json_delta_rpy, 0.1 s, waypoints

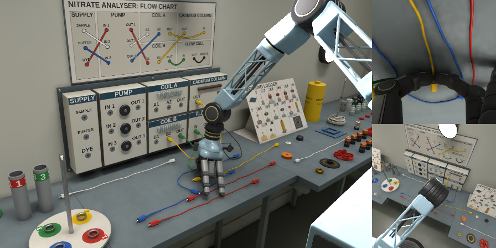R 719 -82 5, 3 18 -98, -89 46 5, 0, tips 0 -13 158, 30 123 159, 0 10 160, -30 125 157. Base. Camera 13 701 652, 67 -65 -37, -68 -73 3

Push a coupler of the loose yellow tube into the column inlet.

{"arm": {"position": {"x": 0.3, "y": 0.8, "z": -0.9}, "rotation": {"roll": 0.0, "pitch": -0.1, "yaw": 0.0}, "thumb": {"thumb_x": 0.0, "thumb_y": 2.2, "thumb_z": -1.5}, "index": {"index_x": 0.0, "index_y": -1.0, "index_z": 1.0}, "middle": {"middle_x": 0.0, "middle_y": -6.9, "middle_z": -3.4}, "ring": {"ring_x": 0.0, "ring_y": -3.0, "ring_z": 2.0}}, "base": {"forward": 0.4, "left": 0.0, "turn_left": 0.0}}
